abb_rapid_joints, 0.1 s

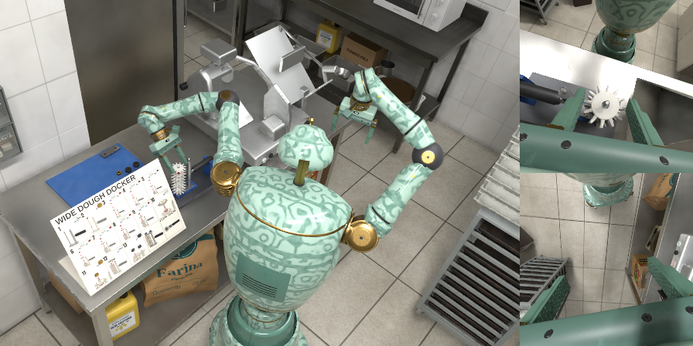R joints 158 23 -92 87 -91 141 -161, 338 -85 459, 0 0 -100, 0 100 0, 110. L joints 121 21 92 110 -93 -127 -5, 165 481 172, -15 -65 -75, -97 22 0, 57. Torso joints 268. Base. Camera -979 -215 1498, 67 22 -71, 40 -91 11
T_ROB_R: MoveAbsJ [157.6,22.5,-91.7,87.5,-90.9,141.3,-160.6], vmax, fine, tool0;
T_ROB_R: g_MoveTo 110.0;
T_ROB_L: MoveAbsJ [121.3,20.8,91.9,110.3,-92.6,-127.2,-5.3], vmax, fine, tool0;
T_ROB_L: g_MoveTo 57.2;
Set_torso [268.0];
Set_base [0.0,0.0,0.0];

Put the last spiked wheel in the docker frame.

T_ROB_R: MoveAbsJ [157.6,22.6,-91.7,87.5,-90.9,141.3,-160.6], vmax, fine, tool0;
T_ROB_L: MoveAbsJ [120.2,21.0,92.8,110.6,-92.1,-126.1,-6.2], vmax, fine, tool0;
T_ROB_L: g_MoveTo 53.7;
